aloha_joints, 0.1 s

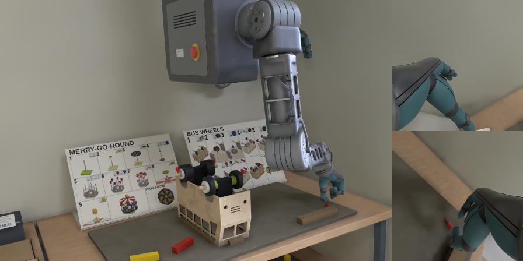R joints -5 11 -36 90 -13 -48 31, 411 -67 40, -2 -3 -100, 97 22 -2, 11, tips 17 29 106, 18 65 108, 6 44 74, -10 40 66. L joints 49 34 -27 125 40 -115 44, 495 190 552, 0 0 -100, -100 0 0, 96, tips 15 12 123, 21 -106 124, 4 -106 125, -13 -107 122. Torso joints 581. Base. Camera -603 -1075 589, 43 88 -19, 89 -45 -6
[0.860, 0.594, -0.468, 2.188, 0.701, -2.008, 0.768, 1.00, 0.015, 0.012, 0.123, 0.021, -0.106, 0.124, 0.004, -0.106, 0.125, -0.013, -0.107, 0.122, -0.084, 0.195, -0.624, 1.569, -0.230, -0.839, 0.543, 0.11, 0.017, 0.029, 0.106, 0.018, 0.065, 0.108, 0.006, 0.044, 0.074, -0.010, 0.040, 0.066, 0.581, 0.000, 0.000, 0.000]

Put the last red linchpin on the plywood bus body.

[0.862, 0.594, -0.468, 2.188, 0.702, -2.009, 0.767, 1.00, 0.015, 0.012, 0.123, 0.021, -0.106, 0.124, 0.004, -0.106, 0.125, -0.013, -0.107, 0.122, -0.076, 0.175, -0.661, 1.552, -0.385, -0.908, 0.748, 0.11, 0.017, 0.029, 0.106, 0.017, 0.065, 0.107, 0.006, 0.043, 0.073, -0.010, 0.041, 0.065, 0.581, 0.000, 0.000, 0.000]
